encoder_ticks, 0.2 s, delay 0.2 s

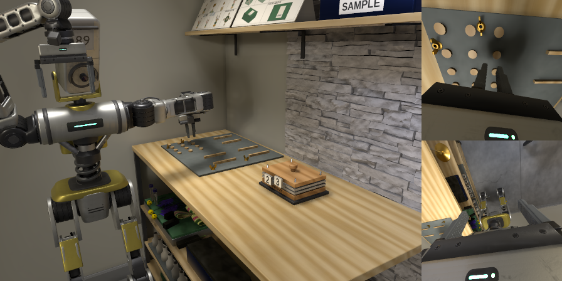R joints 157 13 -115 74 -27 105 -125, 337 -52 452, 0 0 -100, 0 -100 0, 110. L joints 82 97 103 79 -88 -84 -7, -293 571 72, -1 7 -100, 18 98 7, 20. Torso joints 407. Base. Camera 1311 -124 571, -85 43 -29, 46 89 -4
3835,2194,737,2893,1741,3244,625,110,2979,3156,3225,2942,1045,1088,1974,20,407,0,0,2048

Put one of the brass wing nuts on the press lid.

3834,2192,737,2892,1740,3244,624,110,3045,3346,3215,2706,952,1119,2196,21,407,0,0,2048
